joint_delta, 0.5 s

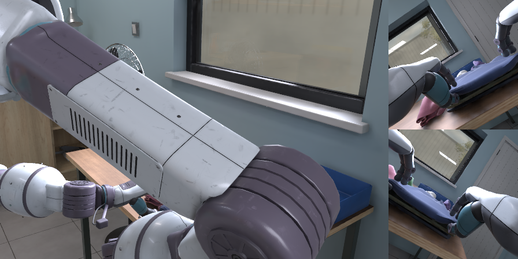R joints 65 63 -124 126 -59 -84 123, 445 -243 63, 69 3 -72, 72 4 69, 23, tips 21 36 153, 30 80 154, 6 80 154. L joints 8 26 -57 120 -67 -57 79, 454 -34 66, 69 -7 -72, -72 6 -69, 22, tips 21 -37 153, 30 -79 155, 6 -79 154. Torso joints 537. Base. Camera -48 -844 619, 56 77 -31, 81 -59 2

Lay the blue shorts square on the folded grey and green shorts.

R445520524522463491485499t499500500i500500500m500500500 L468508487521467488505499t500500500i500500500m500500501 B500500500
